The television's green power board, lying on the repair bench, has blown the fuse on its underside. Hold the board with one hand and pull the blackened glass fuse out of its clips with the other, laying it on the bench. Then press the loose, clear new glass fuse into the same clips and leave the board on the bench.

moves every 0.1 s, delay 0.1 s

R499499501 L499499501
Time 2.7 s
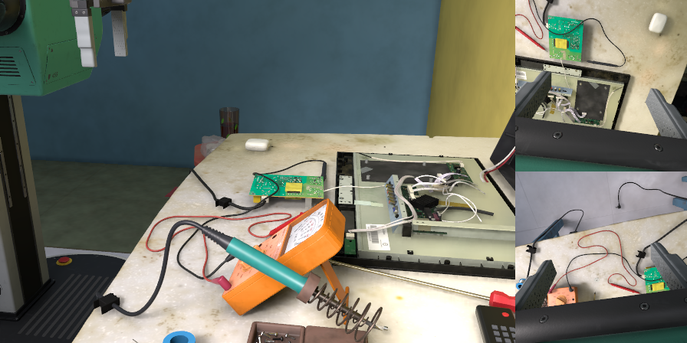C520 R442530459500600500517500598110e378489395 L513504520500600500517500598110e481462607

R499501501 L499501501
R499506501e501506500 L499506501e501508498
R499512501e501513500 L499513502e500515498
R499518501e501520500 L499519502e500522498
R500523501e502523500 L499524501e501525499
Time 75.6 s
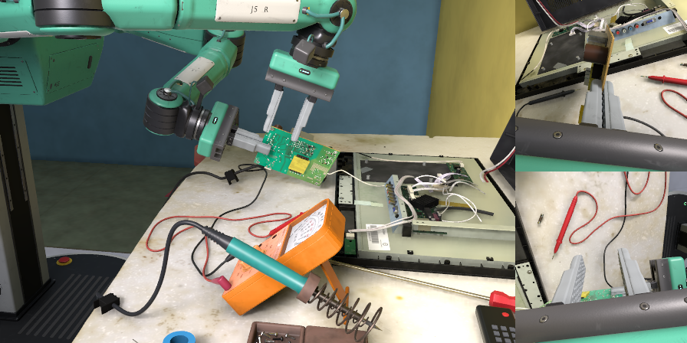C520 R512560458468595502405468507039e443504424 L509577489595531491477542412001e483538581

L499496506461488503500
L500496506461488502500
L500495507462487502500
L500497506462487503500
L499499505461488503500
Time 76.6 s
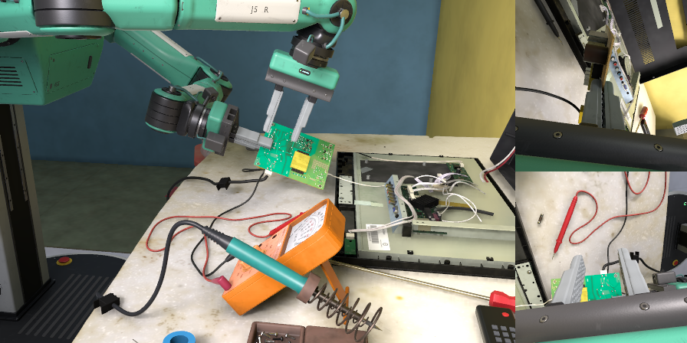C520 R512560459468595502405468507039e443504424 L510578494595531490521419445001e472568591

L499511503470490502500
L499515502475492502500
L499517501480494501500
L499514501486496501500
L499508501491497500500
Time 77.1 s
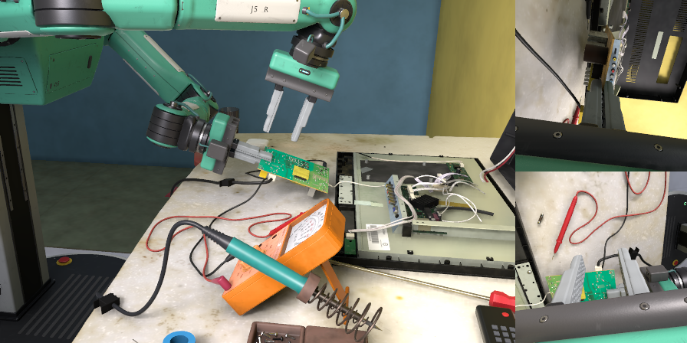C520 R512560458468595502405468507039e443504424 L510586494595531490530405491001e462580592

L500503501495498500500
hold
L499499501
hold
hold
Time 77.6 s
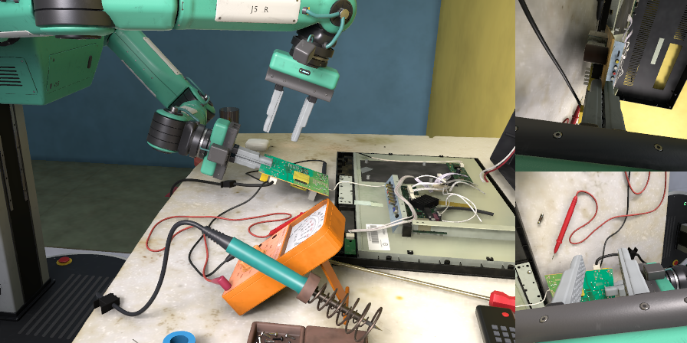C520 R512560458468595502405468507039e443504424 L510588494595531490531405497001e460582592

hold
hold
hold
L500498501500500500513
L500498501500500500538
hold
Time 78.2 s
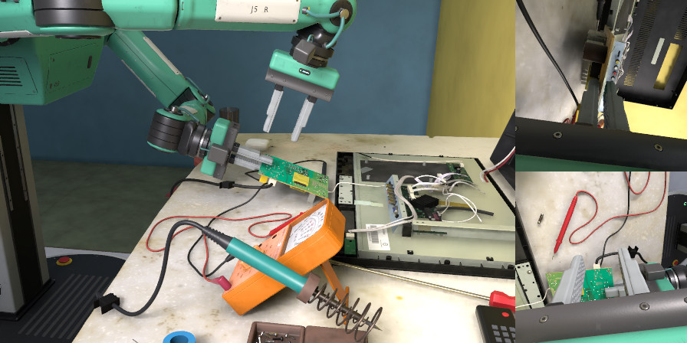C520 R512560459468595502405468507039e443504424 L510588494594531490531405497018e460582592

L500498500499500499537
L500497500
L500497501500500500530
L500497501
L500497501500500500523
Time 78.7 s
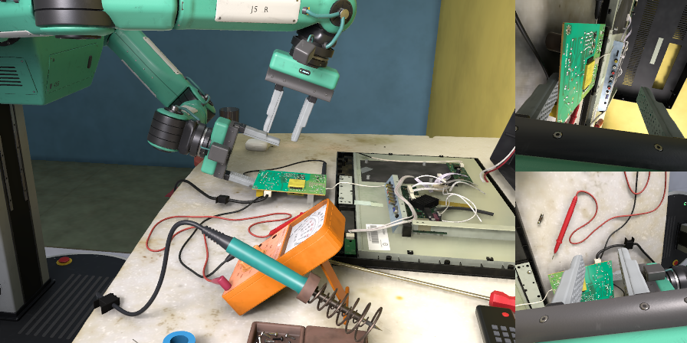C520 R512560458468595502405468507039e443504424 L510587494595531490531405497090e460582592

L500497501
L499498501
hold
hold
L494497502
L488495502
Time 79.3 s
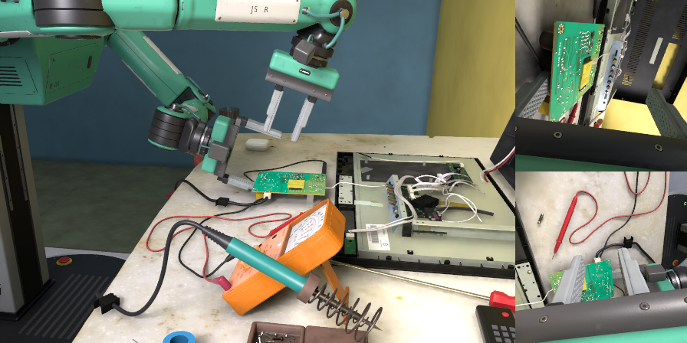C520 R512560458468595502405468507039e443504424 L510587494595531490531405497110e461582592

L482494503
L479491504e499501501
L481485511
L485478519
L489471528
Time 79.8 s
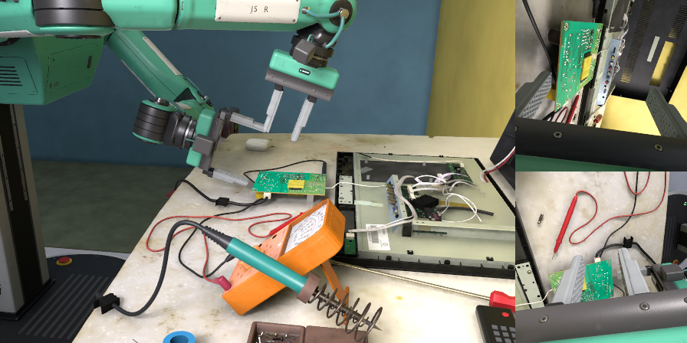C520 R512560458468595502405468507039e443504424 L502583496595531490531405497110e460583593

L492468532
L495473528
L496480521500500499500
L498489511
L499495504
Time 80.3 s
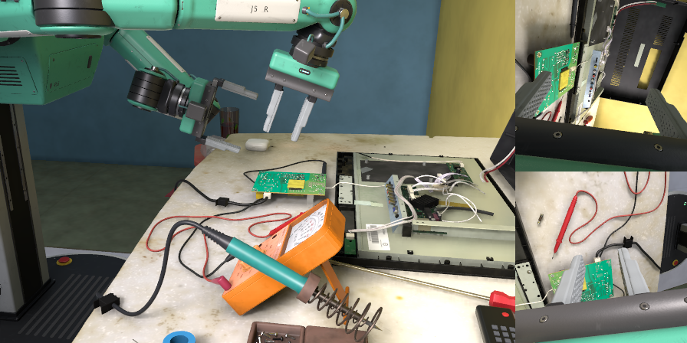C520 R512560459468595502405468507039e443504424 L498570510595531490531405497110e463582602

hold
hold
hold
hold
hold
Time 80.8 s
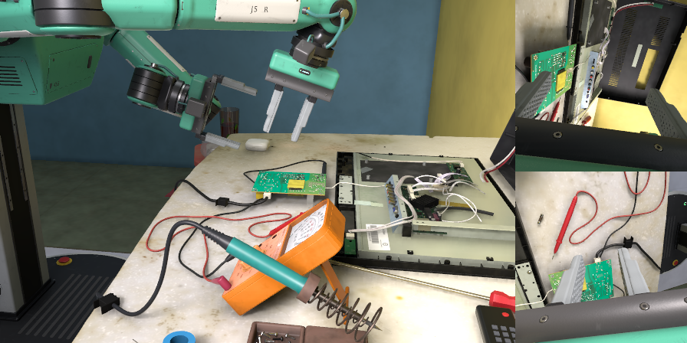C520 R512560458468595502405468508039e443504424 L498569511595531490530405497110e464582603

hold
hold
hold
hold
hold
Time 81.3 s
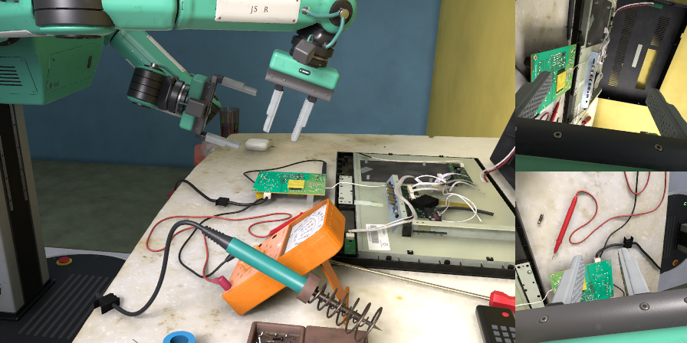C520 R512560459468595502405468507039e443504424 L498569511595531490530405497110e464582603

done
